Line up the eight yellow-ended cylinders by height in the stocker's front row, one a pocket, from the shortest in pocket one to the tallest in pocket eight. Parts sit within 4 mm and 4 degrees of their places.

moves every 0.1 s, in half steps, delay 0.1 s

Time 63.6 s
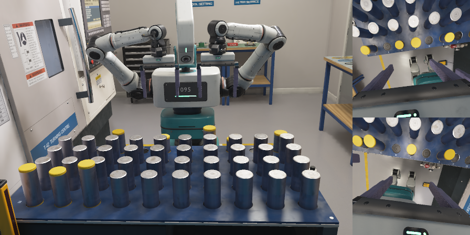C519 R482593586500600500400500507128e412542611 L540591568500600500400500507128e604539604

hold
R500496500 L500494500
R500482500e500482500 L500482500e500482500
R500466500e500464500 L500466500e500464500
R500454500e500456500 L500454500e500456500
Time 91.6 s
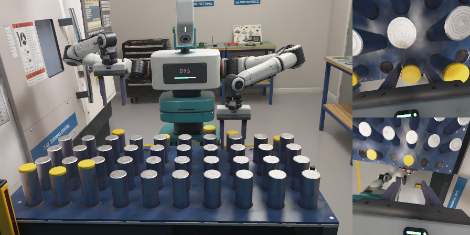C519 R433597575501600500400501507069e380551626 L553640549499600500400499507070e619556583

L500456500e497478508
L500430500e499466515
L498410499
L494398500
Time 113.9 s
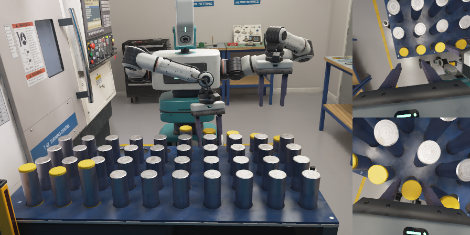C519 R530637550504598483402500481070e457550576 L591598554500600500400500507070e637554609

R499478502
R500452500
R500426500e493466515
R498410499e494458519
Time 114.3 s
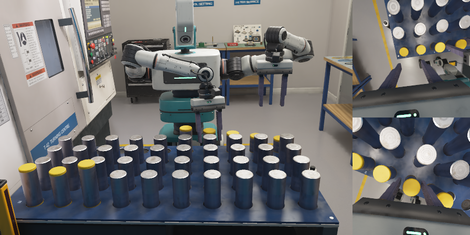C519 R530627550504598483402501481070e456545578 L591598554499600500400499507070e637554609

R495408496e492460518
R492414491e490466518
R482420484498502499500
R472426476494502498500
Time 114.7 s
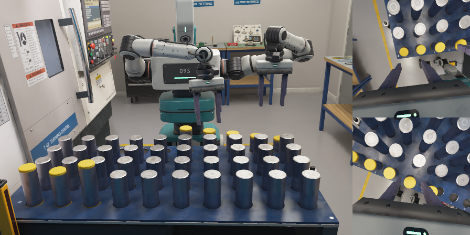C519 R528608548504598482402501481070e454538581 L591598554499600500400499507070e637554609

R463436466492502499500
R455444458492504499500
R445454450492504499500
R436460440490504499500
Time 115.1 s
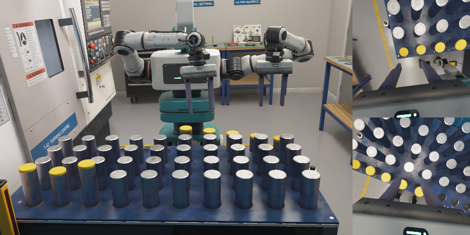C519 R519595539505597476401501484070e446534583 L591598554499600500400499507070e637554609

R427468435487506500500e452492511
R422476430485508499500e452494511
R419484426485506499500e449504508
R415490425485506499500e447512506
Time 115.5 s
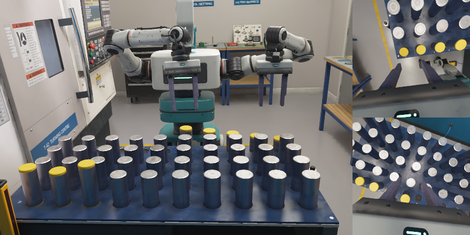C519 R502590524505594466401500488070e435534585 L591598554499600500400499507070e637554609

R416494423484506499500e451512507
R416496423484506499500e456514506
R415498425485508499500e461516504
R414498424485508499500e463518502
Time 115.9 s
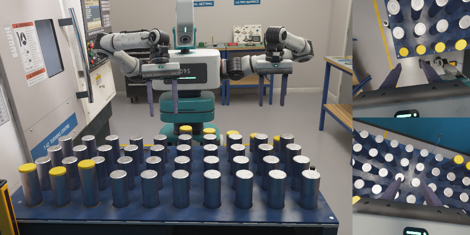C519 R483589507504590456400501493070e425537586 L591597554499600500400499507070e637554609

R416498423484506499500e466520501
R416498423484506499500e470520501
R414498423483506501500e477520499
R414498424485508501500
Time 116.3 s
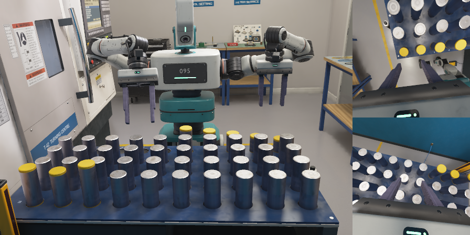C519 R464588490502584446400501497070e419542586 L591598554500600500400500507070e637554609

R415500425485508501500
R415502425483506501500
R414504424483506501500
R415508425483506501500
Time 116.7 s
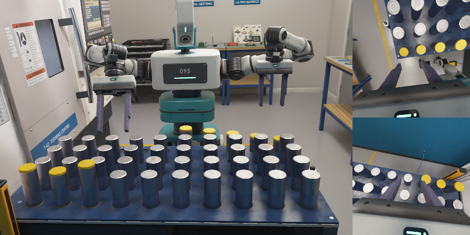C519 R445589474499578437400500502070e416548584 L591598554500600500400500507070e637554609

R424514430485506501500e508528484
R433520437487506502500e515528482
R455532458489504501500e505528485
R476544477
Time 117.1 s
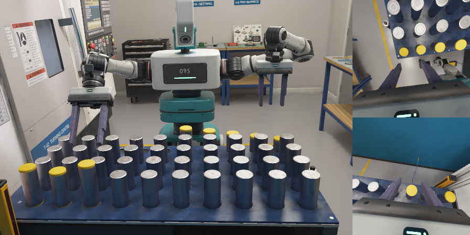C519 R431594461496572430400500506070e418555581 L591598554500600500400500507070e637554609

R491542490
R499532497
R503518499
hold
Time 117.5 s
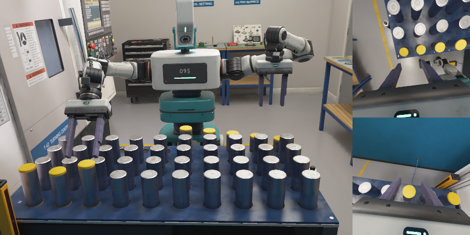C519 R430601459496571430400500506070e417559580 L591598554499600500400499507070e637554609

hold
hold
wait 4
R502526501
R502554501
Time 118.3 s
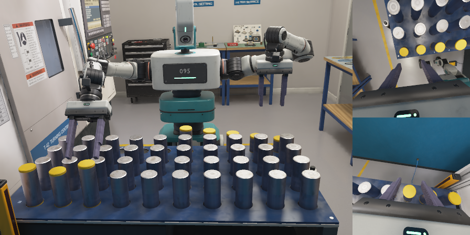C519 R430601459496571429400500506070e417559580 L591598554500600500400499507070e637554609

R497574501
R500576500e492526499
R500564500e496520499
R500546500500500500466
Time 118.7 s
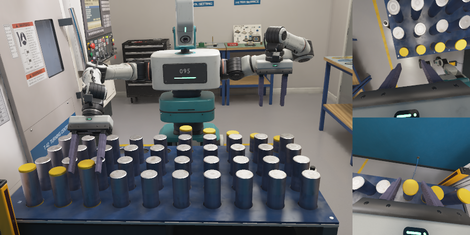C519 R430617459496571430400500506070e415565580 L591597554500600500400500507070e637554609

R499528502
R500512500
R500502500
hold
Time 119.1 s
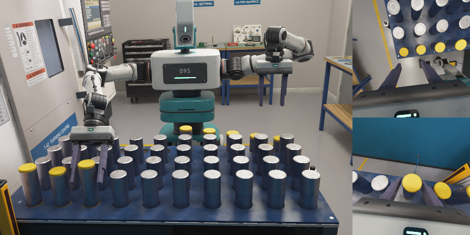C519 R430622459496571430400500506057e415567580 L591598554500600500400500507070e637554609

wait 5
R497500501
hold
hold
R497480501
R497456501
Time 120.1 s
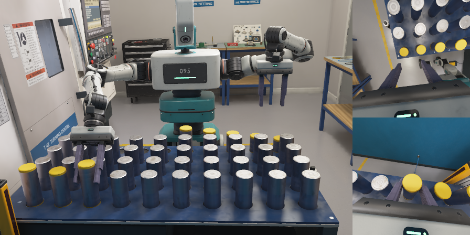C519 R430622460496571430400500506050e415567580 L591598554500600500400499507070e637554609

R500418500
R500378500
R503354509
R509374518496498501500e500450513
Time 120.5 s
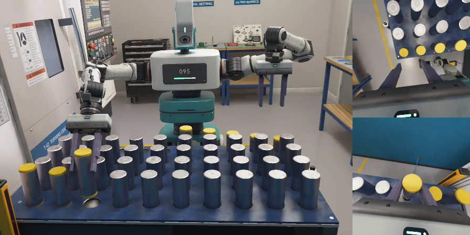C519 R429605460496572431400500506050e416560580 L591597554500600500400500507070e637554608

R507396523496494501500e487456519
R506408532496492499500e477460526
R506412544494490498500e463460534
R510418558496486501500e457462540
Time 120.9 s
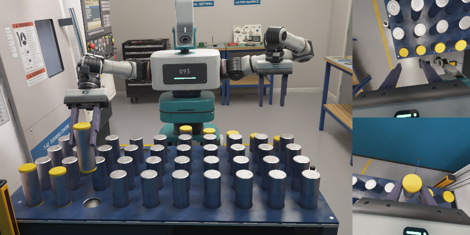C519 R430590466500572430400501501050e411553586 L591598553500600500400500507070e637554609

R511428573497484501500e447470552
R512436582498482499500e440478560
R514446591496478499500e437486563
R514454597496476499500e437496567
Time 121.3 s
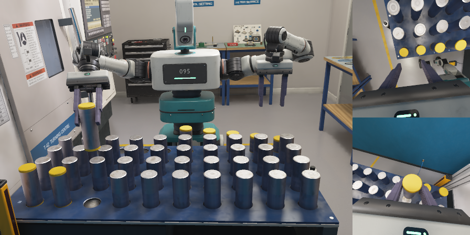C519 R432580482509571431401500487050e398549598 L591598554499600500400499507070e637554609

R516462604498476499500e438508570
R516466609498474499500e442512571
R517472611498474499500e447514575
R517478613498474499500e452522574
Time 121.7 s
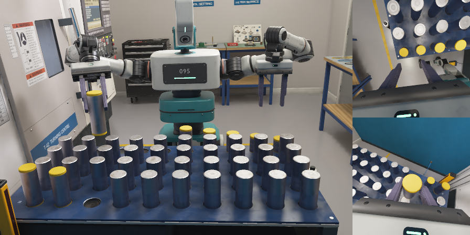C519 R435577505522571434405500469050e385552613 L591598554500600500400499507070e637554609

R517486613498472499500e457530572
R516494611498472499500e461536571
R516502609498474499500e466542571
R516508604498476499500e473540567
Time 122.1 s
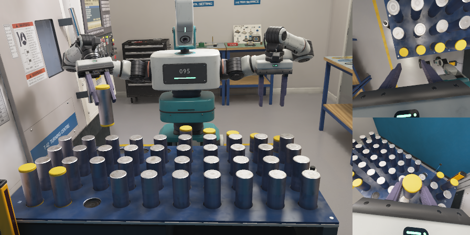C519 R437580528535571439413500451050e377560628 L591598554499600500400499507070e637554609

R514518596498478499500e478542566
R512528584498480499500e483542562
R509536568498484499500
R508542558501486498500
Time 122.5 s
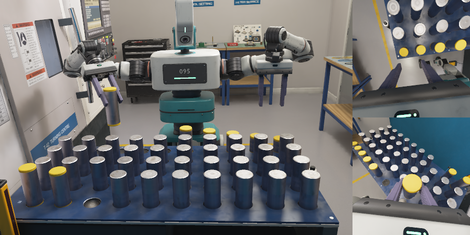C519 R439589546543571444421500439050e373569642 L591598554500600500400499507070e637554609

R506552544501490498500
R506562534500492500500
R501564522
R500558513
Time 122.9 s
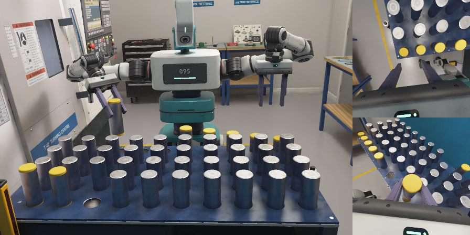C519 R440604553547571447425500434050e372577651 L591598554500600500400500507070e637554609

R500542506
R501522504
R501502503
hold
